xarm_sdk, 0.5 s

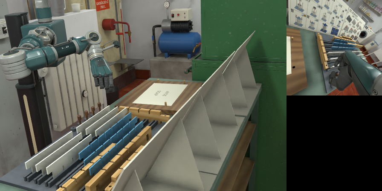R 423 -386 117, 2 0 -100, 46 -89 1, 8, tips 18 31 107, 18 64 108, 6 43 74, -10 41 66, -21 39 60. Base. Camera 723 -1660 551, -12 93 -34, 99 10 -7
arm.set_servo_cartesian([423.0, -386.4, 116.8, 179.3, -1.2, 27.6])
arm.set_gripper_position(70)
arm.move_thumb(17.6, 30.6, 106.6)
arm.move_index(17.9, 63.6, 107.6)
arm.move_middle(6.2, 43.4, 74.1)
arm.move_ring(-9.9, 40.6, 66.0)
arm.move_little(-21.4, 39.3, 59.6)
base.move(0.0, 0.0, 0.0)

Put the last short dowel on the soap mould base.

arm.set_servo_cartesian([349.2, -402.2, 63.3, 179.9, -0.7, 12.7])
arm.set_gripper_position(73)
arm.move_thumb(17.6, 30.2, 106.1)
arm.move_middle(6.2, 43.5, 74.3)
arm.move_little(-21.3, 39.3, 59.7)
